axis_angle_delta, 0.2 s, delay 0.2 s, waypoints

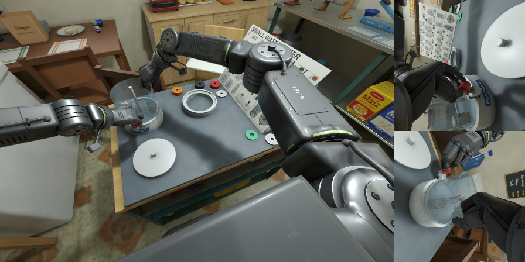R 652 -37 159, 41 11 -90, -26 97 0, 0, tips 15 34 104, 22 44 105, 7 44 105, -8 36 47, -18 35 43. L 523 63 120, 54 -1 -84, 1 100 -1, 8, tips 7 -33 102, 23 -56 106, 5 -53 104, -9 -36 47, -18 -35 43. Base. Head -22 54. Camera 122 -27 533, 55 -22 -81, -37 -93 0

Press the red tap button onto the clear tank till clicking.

right position: 0.0 0.0 0.0; rotation: 0.10 0.77 -0.63 0.6; thumb: 0.4 2.5 -1.3; index: -0.5 -1.2 -0.6; middle: -0.4 -1.3 -0.8; ring: 0.0 -0.1 0.1; little: 0.0 0.0 0.0
left position: 0.1 0.2 0.2; rotation: 1.00 0.02 0.01 1.6; gripper: 0.0; thumb: 0.8 -2.1 -1.0; index: -0.6 1.8 -0.7; middle: 0.0 1.0 -0.4; ring: 0.0 0.0 0.0; little: 0.0 0.1 0.0
base: 0.0 0.0 0.0
